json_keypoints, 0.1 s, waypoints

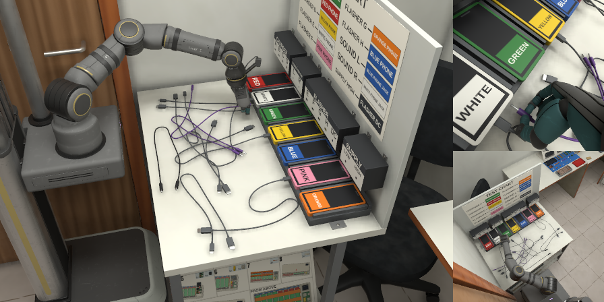R 599 97 826, 22 55 -81, -5 -82 -57, 0, tips 16 30 90, 16 46 92, 5 37 54. Base. Camera 255 -1186 1760, 16 74 -65, 97 -22 -1
{"arm": {"points": [573.2, 30.3, 922.9, 599.7, 104.7, 832.0, 598.7, 88.4, 820.6], "thumb": [15.6, 29.6, 90.3], "index": [15.9, 45.7, 91.7], "middle": [5.4, 37.3, 54.2]}, "base": [0.0, 0.0, 0.000]}

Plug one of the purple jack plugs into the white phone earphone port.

{"arm": {"points": [579.7, 30.0, 922.2, 605.9, 104.7, 831.4, 605.2, 88.3, 819.9], "thumb": [16.4, 34.2, 88.5], "index": [16.8, 40.8, 88.8], "middle": [5.4, 37.3, 53.7]}, "base": [0.0, -1.0, 0.000]}
